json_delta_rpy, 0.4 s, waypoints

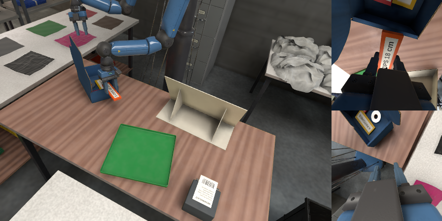R 478 -243 229, -1 34 -94, 88 -45 -17, 40. L 476 215 118, -1 19 -98, -100 -9 -1, 43. Base. Camera 760 1061 863, -45 -55 -70, -84 52 12

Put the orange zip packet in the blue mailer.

{"right": {"position": {"x": 0.5, "y": 0.3, "z": -0.2}}, "left": {"position": {"x": -9.0, "y": -160.2, "z": -10.0}, "rotation": {"roll": -0.6, "pitch": 0.3, "yaw": -4.2}, "grip": 0.45}, "base": {"forward": -0.1, "left": -0.1, "turn_left": 0.0}}
